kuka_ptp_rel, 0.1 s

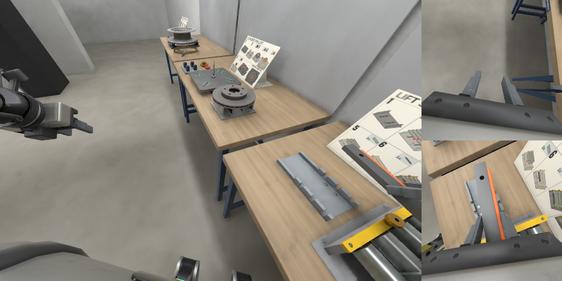R joints 38 116 -57 129 -81 31 -4, 352 -394 189, 52 19 -83, 35 -94 0, 38. L joints 76 111 -73 134 -109 67 51, 341 453 231, 50 21 -84, 38 -93 0, 46. Torso joints 432. Base. Head 11 46. Camera 120 15 502, 68 14 -72, 20 -98 0

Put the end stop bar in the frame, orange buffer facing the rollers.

R: PTP_REL {A1 0.01, A2 0.00, A3 -0.04, A4 -0.03, A5 0.06, A6 -0.02, A7 -0.09}
R: GRIP(27.8)
L: PTP_REL {A1 0.00, A2 -0.06, A3 0.04, A4 0.05, A5 -0.03, A6 0.08, A7 0.09}
SET_base({forward -18.9, left 0.4, turn_left -3.28})
